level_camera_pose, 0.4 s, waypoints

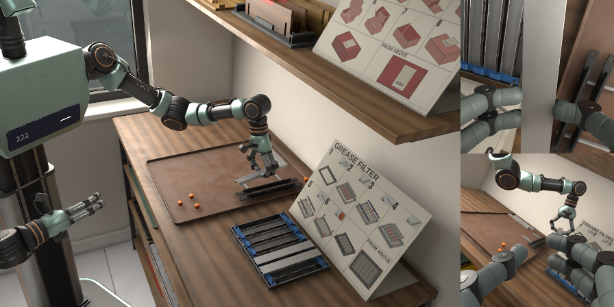R -342 720 890, 64 1 77, 66 -53 -53, 18, tips 0 -18 146, 12 17 147, -12 17 147. L 127 820 1170, 12 98 -17, -55 21 81, 23, tips 0 21 129, 12 -19 130, -12 -19 130. Base. Camera 974, 1 53 85, 100 -2 0
R414680473564501577566447447018t500500500i500500500m500500500 L532705543512598483445521581023t500500500i500500500m500500500 B500500500

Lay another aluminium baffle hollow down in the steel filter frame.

R414680473563501577566447447018t500501500 L531705543512598483444521581008t500493497i500505498m500504499 B508500487
